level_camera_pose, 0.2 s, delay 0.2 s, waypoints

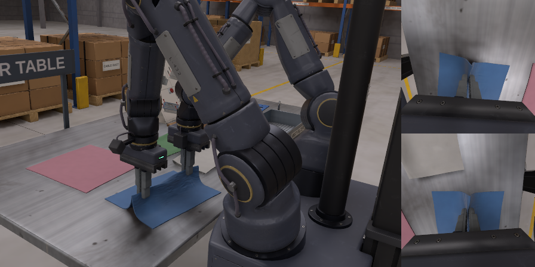R -15 439 952, 0 100 0, 80 0 -61, 5. L -116 440 815, 0 100 0, -80 0 59, 5. Base. Camera 491, 2 33 94, 100 -5 0
R496610488500600500580500439005 L471610454500600500420500559005 B500500500

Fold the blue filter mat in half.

R497600487500600500581500441000 L472600453499600500420500560000
